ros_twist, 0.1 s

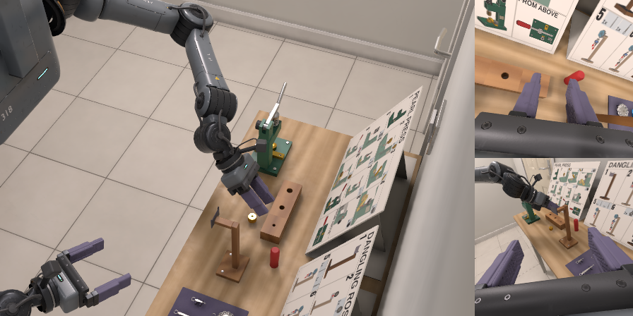R 410 -244 1057, 49 85 -21, 86 -50 0, 94. L 611 100 923, 70 -16 -70, 1 -97 23, 38. Base. Camera 887 -755 2114, -25 61 -75, 93 37 0

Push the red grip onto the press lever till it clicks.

right_twist: {linear: {x: 0.000, y: 0.000, z: 0.000}, angular: {x: 0.00, y: 0.00, z: 0.00}}
right_gripper: {position: 0.094}
left_twist: {linear: {x: 0.109, y: -0.166, z: -0.027}, angular: {x: 0.66, y: 0.46, z: -0.96}}
left_gripper: {position: 0.038}
cmd_vel: {linear: {x: 0.000, y: 0.000}, angular: {z: 0.00}}
